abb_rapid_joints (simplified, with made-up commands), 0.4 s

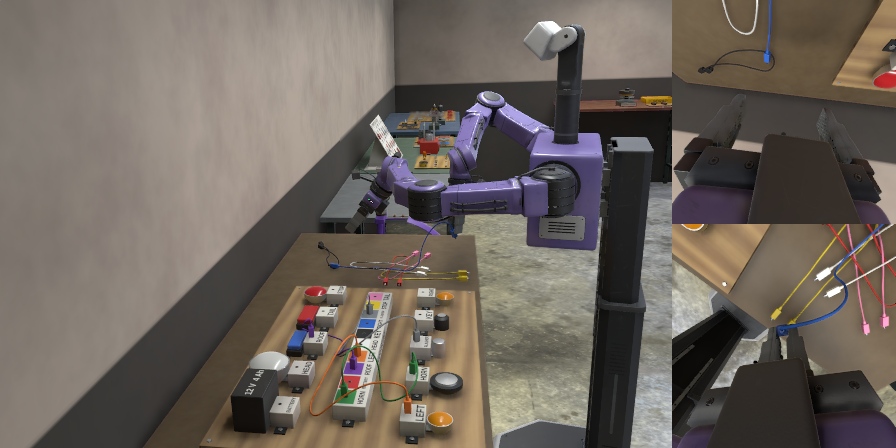R joints 120 32 66 130 -56 -76 52, 348 -43 164, 7 9 -99, 87 -49 2, 12. L joints 87 18 92 84 -101 -90 -82, 642 10 182, 60 -2 -80, -1 100 -3, 94. Torso joints 745. Base. Camera 30 1781 749, 34 -89 -29, -94 -35 -4
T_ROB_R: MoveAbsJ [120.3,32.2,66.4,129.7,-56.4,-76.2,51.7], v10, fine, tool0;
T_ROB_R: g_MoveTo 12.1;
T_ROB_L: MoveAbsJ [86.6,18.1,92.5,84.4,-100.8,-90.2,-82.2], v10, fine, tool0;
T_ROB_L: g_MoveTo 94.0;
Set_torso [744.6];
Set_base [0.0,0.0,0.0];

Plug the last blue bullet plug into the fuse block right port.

T_ROB_R: MoveAbsJ [118.9,30.8,65.1,127.8,-56.2,-75.8,51.5], v40, fine, tool0;
T_ROB_R: g_MoveTo 0.0;
T_ROB_L: MoveAbsJ [86.6,12.5,90.8,77.3,-102.5,-88.3,-84.3], v80, fine, tool0;
